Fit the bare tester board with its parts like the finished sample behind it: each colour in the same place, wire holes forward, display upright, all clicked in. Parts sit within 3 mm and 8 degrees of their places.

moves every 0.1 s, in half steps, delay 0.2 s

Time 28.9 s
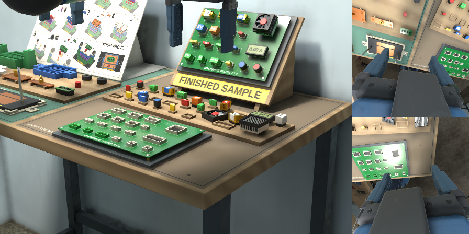C519 R510551492500600500583500444094e452515442 L434551569500600500583500444094e377510516

hold
B503505500
B509516500
B515527500
L494504511 B517531500
B514526500
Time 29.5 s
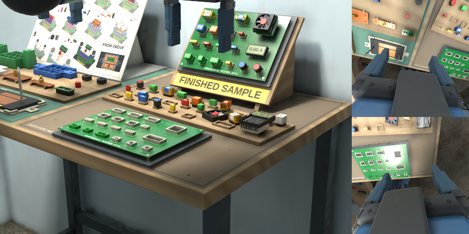C519 R507551499500600501583501444094e449515448 L431550576500600501583501444094e374510522

B507513500
hold
hold
hold
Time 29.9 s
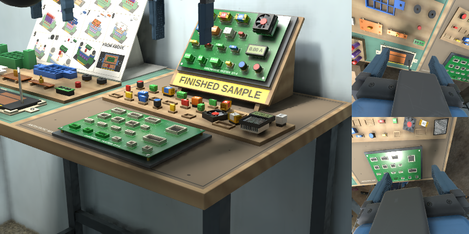C519 R502551508500600499583499444094e445515456 L426552585501600499583499444094e370510530

hold
hold
hold
hold
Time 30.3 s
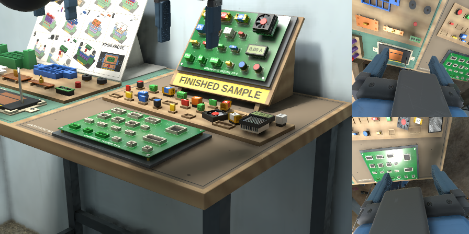C519 R504551504500600500583501444094e446515455 L428551581500600501583501444094e370510529

hold
hold
R506504502502502501460 L501494496 B500500500
R507506519500504500460 L494492508501498498500
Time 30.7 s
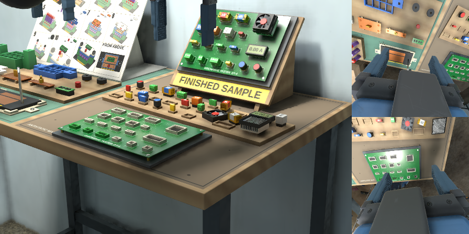C519 R503551505500600500583500444094e446515455 L427551582500600500583500444094e370510529

R510504542500506500460 L483490520503494497500
R511504556500508500500 L478488526503492497500
R514506561500510500460 L480484525503492497500
R518510559501510498460 L479480522503492497500
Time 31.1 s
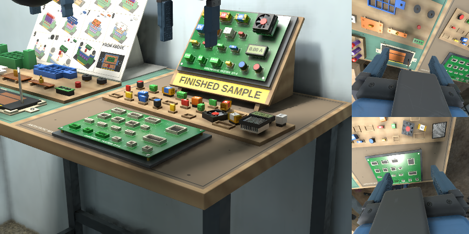C519 R506552513499600500580500440076e450514460 L424549585502600502585499447094e369510530

R521514556501510498460 L479480519505492497500
R518520557502512501465 L477480518505492497500
R516528555502510501500 L479482519503492497500
R515534551501508498500 L481484520503494497500
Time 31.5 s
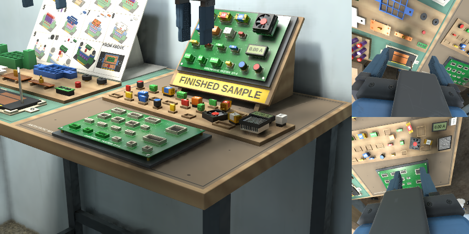C519 R510556526499600500575501434029e456511469 L420544590504600505588499452094e366510531

R511530537501506498500 L484488516501496498500
R505522522501504498500 L490494509501496498500
R502512510
L500498497502500501500
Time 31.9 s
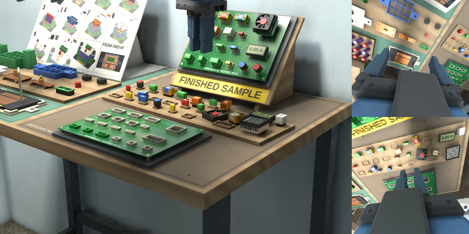C519 R512563535500600500572500430019e460508475 L416542594506600506590497456094e365510531

hold
hold
hold
R500508500e500508500 L499508502e500508500
